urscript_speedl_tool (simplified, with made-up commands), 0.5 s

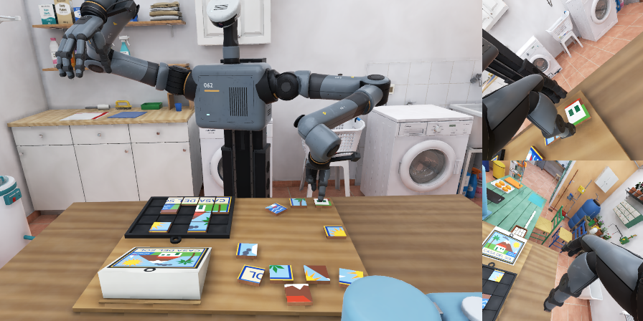R -380 44 838, 0 100 0, -30 0 -96, 96, tips 17 -13 122, 29 106 123, 6 107 125, -18 107 121. L 235 439 915, -1 100 0, -7 0 -100, 57, tips 16 -10 124, 27 -83 125, 6 -83 125, -13 -40 66. Base. Camera 497, -1 34 94, 100 3 0

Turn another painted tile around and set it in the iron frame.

right: speedl(in_tool([0.000, 0.000, 0.000, 0.00, 0.00, 0.00]), a=5)
right: rq_move(0)
right: set_thumb([0.000, 0.000, 0.000])
right: set_index([0.000, 0.000, 0.000])
right: set_middle([0.000, 0.000, 0.000])
right: set_ring([0.000, 0.000, 0.000])
left: speedl(in_tool([0.016, 0.000, 0.017, 0.00, 0.00, 0.04]), a=5)
left: rq_move(103)
left: set_thumb([0.000, 0.000, 0.000])
left: set_index([0.000, 0.000, 0.000])
left: set_middle([0.000, 0.000, 0.000])
left: set_ring([0.000, 0.000, 0.000])
set_base([0.000, 0.000, 0.000])
